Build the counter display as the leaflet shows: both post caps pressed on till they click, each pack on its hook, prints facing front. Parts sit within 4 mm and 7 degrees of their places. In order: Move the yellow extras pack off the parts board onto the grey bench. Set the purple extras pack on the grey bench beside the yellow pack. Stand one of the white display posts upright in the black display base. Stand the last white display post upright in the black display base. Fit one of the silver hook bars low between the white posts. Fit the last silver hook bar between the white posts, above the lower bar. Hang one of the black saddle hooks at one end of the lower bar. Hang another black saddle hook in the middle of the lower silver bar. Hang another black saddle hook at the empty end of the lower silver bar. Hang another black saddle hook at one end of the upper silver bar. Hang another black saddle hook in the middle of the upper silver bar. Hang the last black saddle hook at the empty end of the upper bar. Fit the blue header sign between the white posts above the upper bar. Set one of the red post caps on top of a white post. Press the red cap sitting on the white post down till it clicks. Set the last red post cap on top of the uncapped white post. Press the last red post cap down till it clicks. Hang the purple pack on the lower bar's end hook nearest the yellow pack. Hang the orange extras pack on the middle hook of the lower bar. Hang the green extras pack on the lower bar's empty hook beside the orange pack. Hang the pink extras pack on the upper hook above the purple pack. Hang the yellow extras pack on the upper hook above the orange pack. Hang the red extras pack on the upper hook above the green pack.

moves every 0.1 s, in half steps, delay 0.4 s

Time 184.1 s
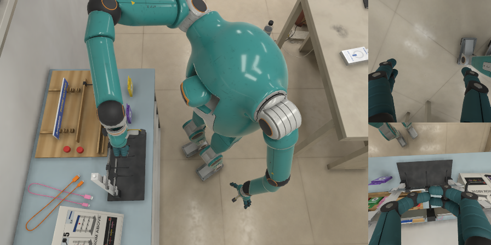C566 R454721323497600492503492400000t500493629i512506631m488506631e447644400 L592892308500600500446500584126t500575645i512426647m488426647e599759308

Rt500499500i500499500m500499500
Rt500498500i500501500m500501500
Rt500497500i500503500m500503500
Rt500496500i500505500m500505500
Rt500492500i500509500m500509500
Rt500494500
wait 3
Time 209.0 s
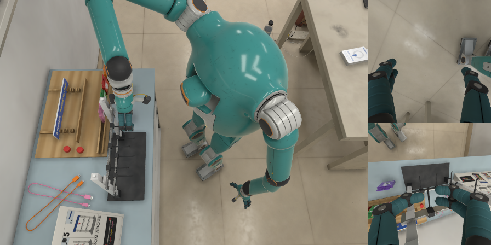C566 R461715346500595468499468405019t500482629i512518630m488518630e442638434 L592892308500600500446500584126t500575645i512426647m488426647e599759308

R462492601487538480500e543536642
R456492598487540480500e555544631
R438504582488544478500e550546605
R421516562486546477500
R407526531488544478500
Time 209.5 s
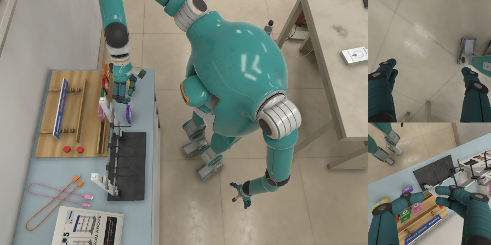C566 R454711372503590456462461416019t500481629i512518630m488518630e448644471 L592892308500600500447500584126t500575645i512426647m488426647e599759308

R402532506488542478500
R400536491489540482500
R399538489489540482500
R401538489489538482500
R402536487488538484500e469506464
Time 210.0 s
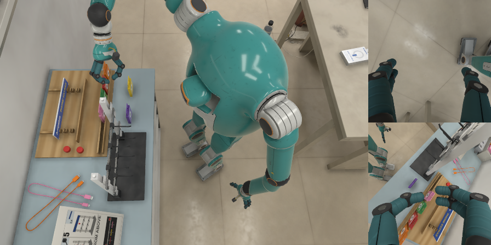C566 R432716384501583444424465445019t500481629i512518630m488518630e455653486 L592892308500600500446500584126t500575645i512426647m488426647e599759308

R402536487488540484500
R402536487486540483500
R402540487487540481500
R404536486489538482500
R404536486489538482500
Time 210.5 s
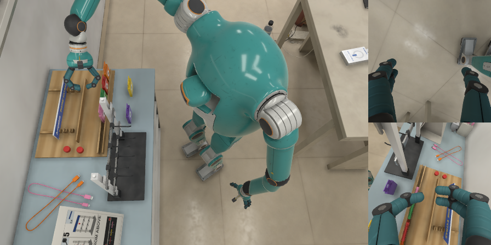C566 R405725381493577437405476480019t500481629i512518630m488518630e447656477 L592892308500600500447500584126t500575645i512426647m488426647e599759308

R406534487488538484500
R414532489489534486500e473550463
R431526492491528489500e479552471
R461518497494516492500
R486500498
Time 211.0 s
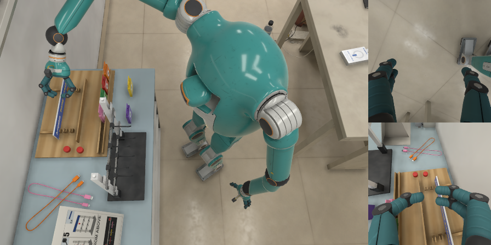C566 R377736377483572433402494518019t500481629i512518630m488518630e437666465 L592892308500600500447500584126t500575645i512426647m488426647e599759308

R501502498
hold
hold
hold
B499499501
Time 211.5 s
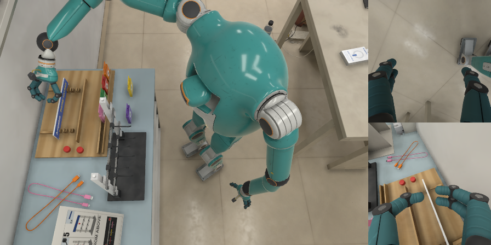C566 R368740376479570432405501531019t500481629i512518630m488518630e435674461 L592892308500600500447500585126t500575645i512426647m488426647e599759308

B497496504
B493491508
B489485512
B486480516
B483476519
B480473522
B477469525
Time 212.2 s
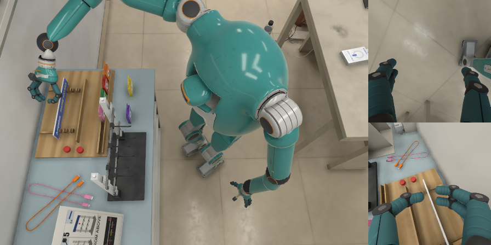C566 R368739376480570432404501529019t500481629i512518630m488518630e434674463 L594892312500600500445500584126t500575645i512426647m488426647e601759314

B475467528
B475465529
B474463530
B473463530
B473462531
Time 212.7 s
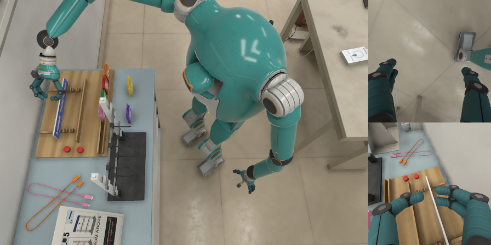C566 R371739379485570430402501521019t500481629i512518630m488518630e429674471 L601892334500600500438500579126t500575645i512426647m488426647e609759338

B474463530
B475465529
B476467527
B478470525
B481473522
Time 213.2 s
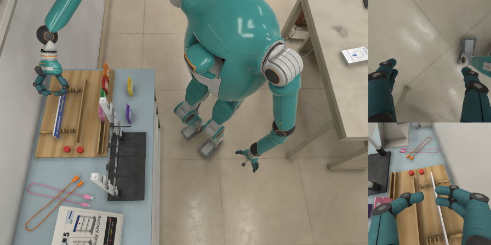C566 R374739384494570429400501509019t500481629i512518630m488518630e420674482 L608892365500600500430500571126t500575645i512426647m488426647e615759370

B483477519
B486481516
B489486512
B493490508
B497495504
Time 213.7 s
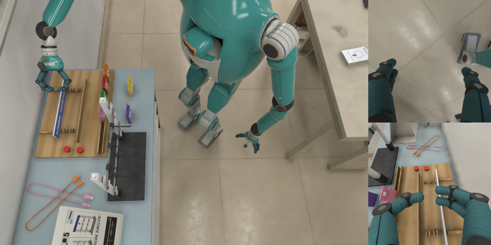C566 R376739388500570429400501500019t500481629i512518630m488518630e413674490 L610892392500600500423500564126t500575645i512426647m488426647e617759396

hold
hold
hold
hold
hold
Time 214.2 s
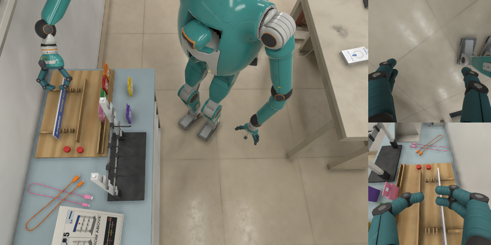C566 R377739389503570429400501497019t500481629i512518630m488518630e411674492 L611892401500600500421500561126t500575645i512426647m488426647e617759404

hold
hold
R486518495
R471536489e498546476
R465556484e499568467
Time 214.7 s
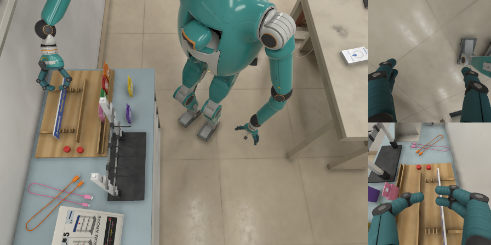C566 R377739389503570429400501497019t500481629i512518630m488518630e411674492 L611892401500600500421500561126t500575645i512426647m488426647e617759404

R465564484e502570460
R472570487e508568459
R482568491e512564467
R490560497502502501500e511552476
R496550499e508536486
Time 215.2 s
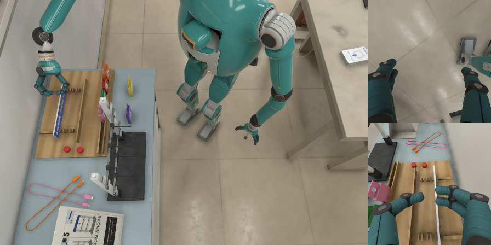C566 R370750386503570429400501496019t500481629i512518630m488518630e411686484 L611892401500600500421500561126t500575645i512426647m488426647e617759404

R498526499e503518492
R500510500
hold
hold
hold
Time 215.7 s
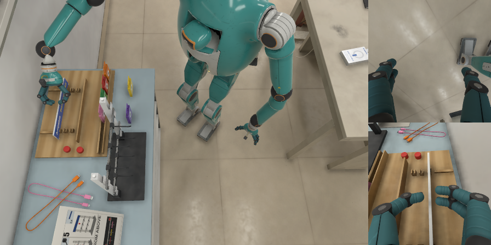C566 R367765385503571429400501497019t500481629i512518630m488518630e414699478 L611892401500600500421500561126t500575645i512426647m488426647e618759404

hold
R500498500
hold
hold
hold
R502514501
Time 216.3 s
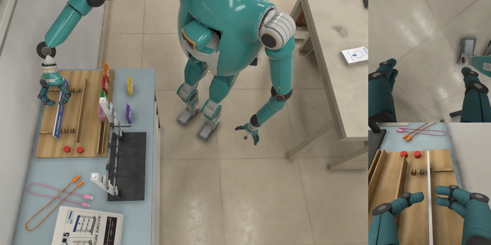C566 R367764385502571429400501497019t500481629i512518630m488518630e414698478 L611892401500600500421500561126t500575645i512426647m488426647e617759404

R502528504
R502534504
R500528500
R500526500
R501524498
R500516500
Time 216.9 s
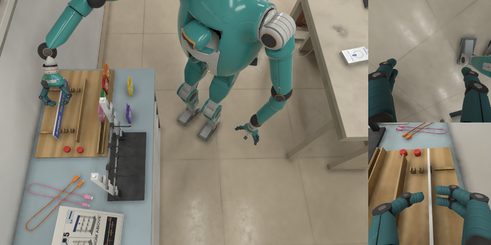C566 R367768385502571429400501497019t500481629i512518630m488518630e414702478 L611892401500600500421500561126t500575645i512426647m488426647e617759404

hold
hold
hold
Rt500506500i500495500m500495500
hold
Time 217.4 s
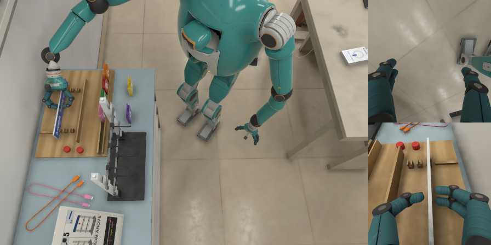C566 R368774385502571429400501497019t500481629i512518630m488518630e416705476 L611892401500600500421500561126t500575645i512426647m488426647e617759404

Ri500495500
Rt500503500i500495500m500495500
Rt500502500i500495500m500495500
Rt500502500i500495500m500495500
Rt500503500i500495500m500495500
Rt500499500i500495500m500499500
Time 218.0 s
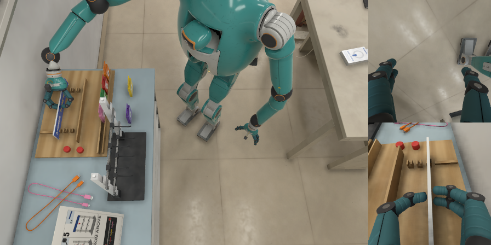C566 R368774385502571429400500497008t500487629i512513630m488513630e416705476 L611892401500600500421500561126t500575645i512426647m488426647e617759404

Rt500503498i500497498m500497498
Rt500510492i500492494m500492494
Rt500518487i500488491m500486491
Rt500518486i500486490m500486490
Rt500518487i500485490m500485491
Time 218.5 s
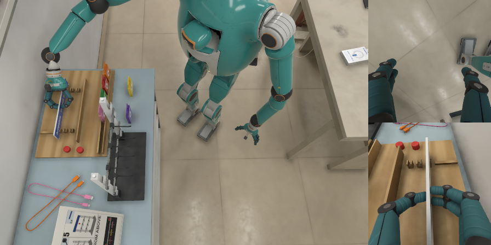C566 R368774385502571429400500497003t500488630i512507631m488509631e416705476 L611892401500600500421500561126t500575645i512426647m488426647e617759404

Ri500484490
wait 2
R503484500
R503468500
R503456500
R503450502
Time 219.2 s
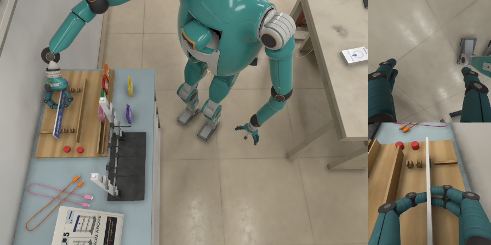C566 R367774385502571429400500497001t500490628i512508630m488508630e416705476 L611892401500600500421500561126t500575645i512426647m488426647e617759404

R508430503
R521416505
R548422513
R576438518500500500500e493422564
R591450522
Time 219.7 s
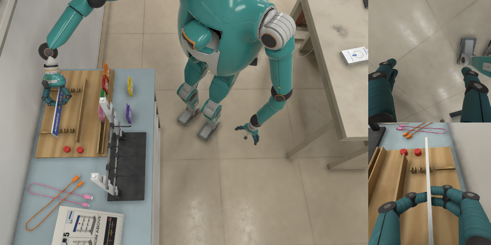C566 R368763385502571429400500497001t500490628i512508630m488508630e413696482 L611892401500600500421500561126t500575645i512426647m488426647e618759404

R595454523
R597458524500498500500
R595456523
R595456523
R596456521500500500500e515442526
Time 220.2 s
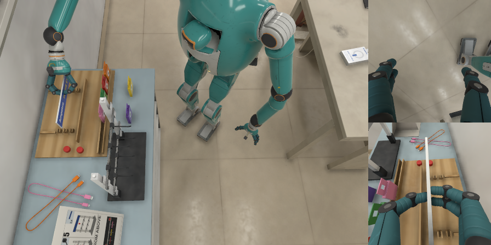C566 R386745390501570429400500498000t500490628i512508630m488508630e411676498 L611892401500600500421500561126t500575645i512426647m488426647e617759404

R596456521
R596456521
R595456523
R595456523502500501500
R593456516
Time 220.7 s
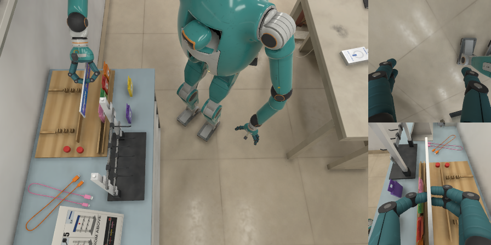C566 R412733396501570428400499497000t500490628i512508630m488508630e415660507 L611892401500600500421500561126t500575645i512426647m488426647e618759404

R594452504
R586452481
R576450454e495474429
R559454429e499466407
R546456414
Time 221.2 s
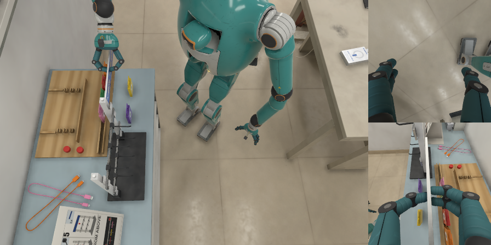C566 R438721402501570429400498497000t500490628i512508630m488508630e417656512 L611892401500600500421500561126t500575645i512426647m488426647e618759404

R538460408500500500500
R534458406
R532460407
R530460405e531476411
R522462402
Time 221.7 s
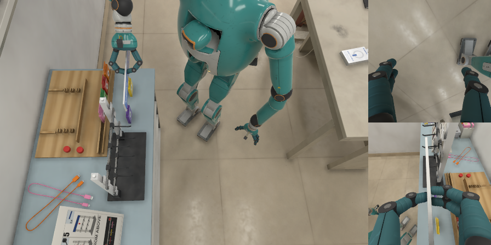C566 R455708386501571429400498497000t500490629i512508630m488508630e418649487 L611892401500600500421500561126t500575645i512426647m488426647e617759404

R511466401499500502500
R495474399
R482478400
R471484401t500517488i500483488e533516432
R462486403e534522433
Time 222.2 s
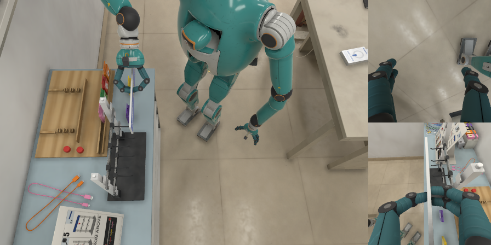C566 R462698360500571430400498497000t500490629i512508630m488508630e426645463 L611892401500600500421500561126t500575645i512426647m488426647e617759404

R457488406499500502500e536530434
R453490416e536534437
R449492445e524528461
R450498473
R468496494
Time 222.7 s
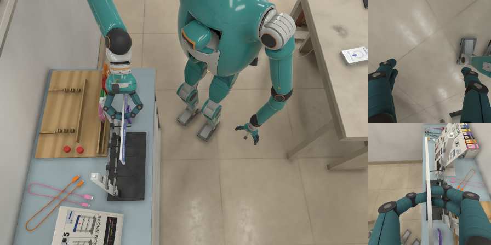C566 R456692332500571430400497497000t500490629i512508630m488508630e435651443 L611892401500600500421500561126t500575645i512426647m488426647e618759404

hold
R497500500
hold
hold
hold
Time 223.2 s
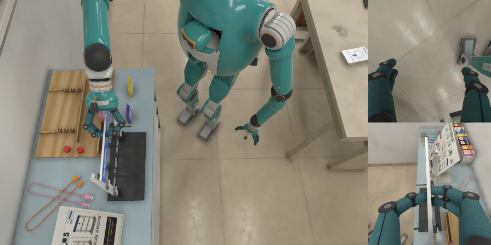C566 R446691322500571429400497497000t500490629i512508630m488508630e439655437 L611892401500600500421500561126t500575645i512426647m488426647e617759404

R493500500
R487502498
R486504499500502500500
R486504499
R490510500
R497518500
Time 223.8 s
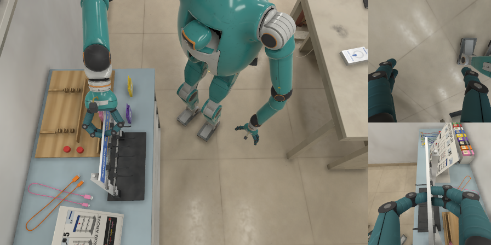C566 R445691321500571429400497497000t500490629i512508630m488508630e438656437 L611892401500600500421500561126t500575645i512426647m488426647e617759404

R499520502
R500520500
R500518500501500498500
R503516500500500497500
R504514501501500496500
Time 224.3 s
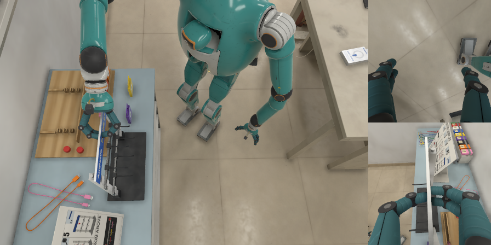C566 R442694321499570429400497498000t500490629i512508630m488508630e437658437 L611892401500600500421500561126t500575645i512426647m488426647e617759404

R504514501501500496500
R503508500
hold
hold
hold
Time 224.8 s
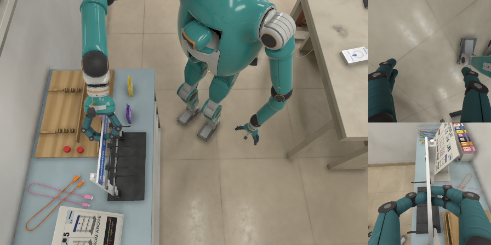C566 R443699321501571430400499498000t500490629i512508630m488508630e437660437 L611892401500600500421500561126t500575645i512426647m488426647e617759404

hold
Rt500480511i500515504m500515504
Rt500469512
Rt500468512i500520508m500520508
Rt500475504i500519506m500516506
Rt500502501i500507505m500503505
Rt500515500i500500504m500497504
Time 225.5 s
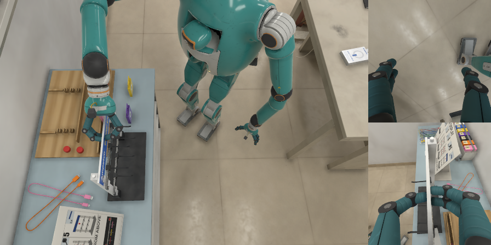C566 R443700321501571430400500498019t500478637i512515632m488515632e436660437 L611892401500600500421500561126t500575645i512426647m488426647e617759404

Rt500520499i500496504m500495504
Rt500515498i500498504m500498504
Rt500507500i500501504m500501504
Rt500500503i500504504m500503504
Rt500496504i500504503m500503503
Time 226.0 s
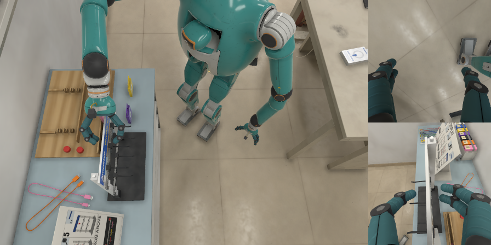C566 R443700321501571429400500498037t500471641i512527641m488525641e436660437 L611892401500600500421500561126t500575645i512426647m488426647e617759404

Rt500495504m500502502
R500496500498500499500
R500478500491500498500
R499456502483500500500
R500442503477500501500e483474530
R506442502476502499500
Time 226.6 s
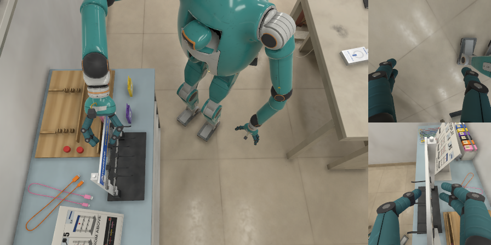C566 R443699321501571429400500498039t500473645i512531646m488528646e436660437 L611892401500600500421500561126t500575645i512426647m488426647e617759404

R532454501481500499500
R561468505490500500500
R575482526496502502500
R574492552
R552498578500502503500e484460548
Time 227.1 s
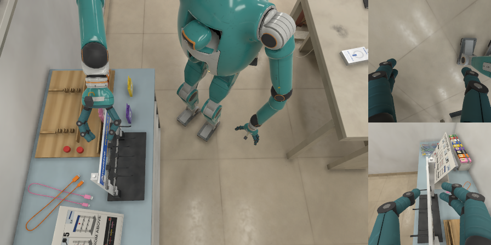C566 R444687322501557418400500499040t500472645i512531646m488528646e433655444 L611892401500600500421500561126t500575645i512426647m488426647e617759404

R532502595502504504500e478462563
R520506601505504504500e473474567
R513512601505504504500e473484567
R498528598504504505500e471496566
R484534593504504505500e472502569
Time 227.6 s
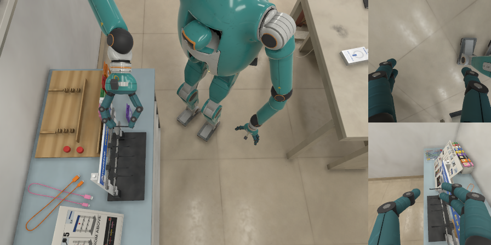C566 R461683335499555416400498500040t500472645i512531646m488528646e431644454 L611892401500600500421500561126t500575645i512426647m488426647e617759404

R465552581506504505500e470516565
R452556569505504504500e471526560
R439564552504504505500e473532554
R431566533504504505500
R423562513504504505500
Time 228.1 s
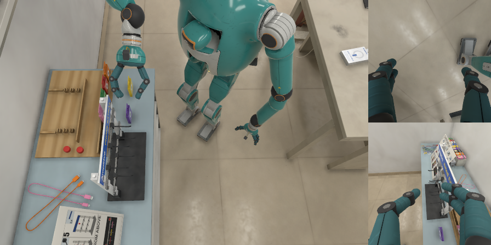C566 R461690362493557418400493504040t500472645i512531646m488528646e423644472 L611892401500600500421500561126t500575645i512426647m488426647e617759404

R418566497504504505500
R416562486504504505500
R415558480504504505500e493526492
R418558477502504504500e495522486
R420560474502504504500
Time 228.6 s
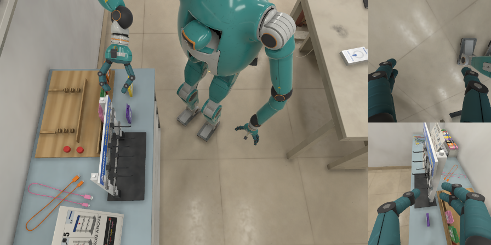C566 R442707371487559420401489507040t500472645i512531646m488528646e416654482 L611892401500600500421500561126t500575645i512426647m488426647e617759404

R426562465504504505500
R433558456502504507500
R444560441502506504500
R457558431502506504500e516538425
R471550434502504504500e520532425
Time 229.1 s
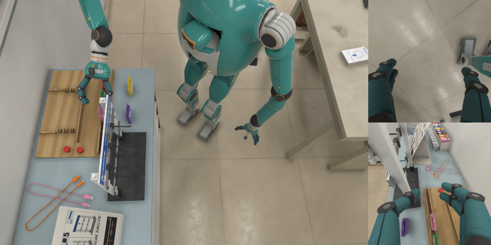C566 R420724365482561422402484510040t500472645i512531646m488528646e415662477 L611892401500600500421500561126t500575645i512426647m488426647e617759404

R481538444502502504500e521528438
R490522466500502503500e514520463
hold
hold
hold
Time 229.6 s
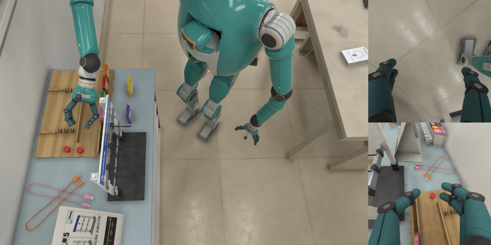C566 R407739348477562425403480513040t500472645i512531646m488528646e419672459 L611892401500600500421500561126t500575645i512426647m488426647e618759404

hold
R500500500 B503504496
B508511490
B513519483
B518525478
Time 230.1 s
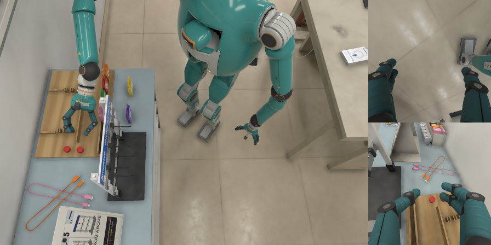C566 R407740346476561425403479514040t500472645i512531646m488528646e420673457 L611892401500600500421500561126t500575645i512426647m488426647e617759404

B521529474
B523531472
B522530472
B520527474
B517523478
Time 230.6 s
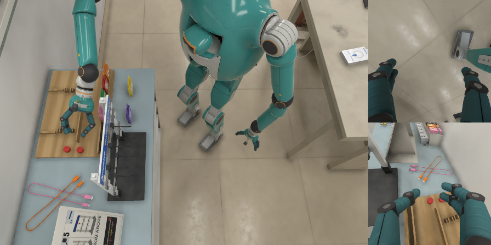C566 R403740343472561426404479519040t500472645i512531646m488528646e423673453 L610892386500600500425500566126t500575645i512426647m488426647e617759386

B513518483
B508511490
hold
hold
hold
